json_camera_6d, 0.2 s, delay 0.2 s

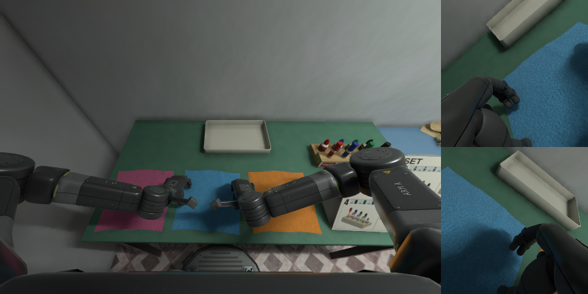R 60 198 665, -7 61 79, -1 -79 61, 56, tips 15 11 125, 24 82 125, 6 82 125, -10 40 66, -22 39 59. L -141 187 673, 7 62 78, -13 78 -61, 55, tips 15 -12 125, 24 -82 125, 7 -82 126, -10 -40 66, -21 -39 59. Base. Head 0 52. Camera 677, 0 -62 -79
{"right": {"position": [0.060, 0.198, 0.665], "rotation": [-0.997, -0.039, -0.059, -0.006, -0.792, 0.611], "gripper": 0.056, "thumb": [0.015, 0.011, 0.125], "index": [0.024, 0.082, 0.125], "middle": [0.006, 0.082, 0.125], "ring": [-0.010, 0.040, 0.066], "little": [-0.022, 0.039, 0.059]}, "left": {"position": [-0.141, 0.187, 0.673], "rotation": [0.989, 0.064, -0.134, -0.133, 0.785, -0.606], "gripper": 0.055, "thumb": [0.015, -0.012, 0.125], "index": [0.024, -0.082, 0.125], "middle": [0.007, -0.082, 0.126], "ring": [-0.010, -0.040, 0.066], "little": [-0.021, -0.039, 0.059]}, "base": [0.000, 0.000, 0.000], "head": [0.001, 0.907]}

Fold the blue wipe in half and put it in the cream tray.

{"right": {"position": [0.060, 0.197, 0.666], "rotation": [-0.997, -0.038, -0.060, -0.006, -0.792, 0.611], "gripper": 0.056, "thumb": [0.015, 0.011, 0.125], "index": [0.024, 0.082, 0.125], "middle": [0.006, 0.083, 0.125], "ring": [-0.010, 0.040, 0.066], "little": [-0.021, 0.039, 0.059]}, "left": {"position": [-0.141, 0.187, 0.673], "rotation": [0.989, 0.064, -0.134, -0.133, 0.785, -0.605], "gripper": 0.056, "thumb": [0.015, -0.011, 0.125], "index": [0.024, -0.082, 0.125], "middle": [0.007, -0.083, 0.126], "ring": [-0.010, -0.040, 0.066], "little": [-0.021, -0.039, 0.059]}, "base": [0.000, 0.000, 0.000], "head": [0.001, 0.907]}
